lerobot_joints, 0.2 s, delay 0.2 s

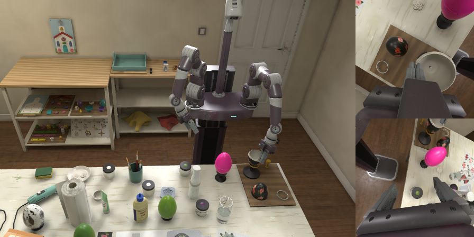R joints 38 0 28 130 47 44 -13, 289 -223 290, 18 51 -84, 87 31 38, 94. L joints 11 7 66 82 55 22 -134, 443 193 166, 26 -27 -93, -93 -33 -17, 6. Torso joints 908. Base. Camera 1679 -464 1407, -80 8 -59, 7 100 5
{"right_j1.pos": 38.4, "right_j2.pos": -0.4, "right_j3.pos": 27.6, "right_j4.pos": 130.4, "right_j5.pos": 47.0, "right_j6.pos": 44.5, "right_j7.pos": -13.3, "right_grip.pos": 100, "left_j1.pos": 11.1, "left_j2.pos": 7.0, "left_j3.pos": 65.8, "left_j4.pos": 81.5, "left_j5.pos": 55.1, "left_j6.pos": 22.4, "left_j7.pos": -134.4, "left_grip.pos": 6, "t1.pos": 908.4, "forward.pos": 0.0, "left.pos": 0.0, "turn_left.pos": 0.0}

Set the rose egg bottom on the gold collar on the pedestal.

{"right_j1.pos": 38.4, "right_j2.pos": -0.4, "right_j3.pos": 27.6, "right_j4.pos": 130.4, "right_j5.pos": 47.0, "right_j6.pos": 44.5, "right_j7.pos": -13.3, "right_grip.pos": 100, "left_j1.pos": 11.2, "left_j2.pos": 6.9, "left_j3.pos": 66.0, "left_j4.pos": 81.5, "left_j5.pos": 55.2, "left_j6.pos": 22.4, "left_j7.pos": -134.6, "left_grip.pos": 28, "t1.pos": 908.4, "forward.pos": 0.0, "left.pos": 0.1, "turn_left.pos": 0.0}
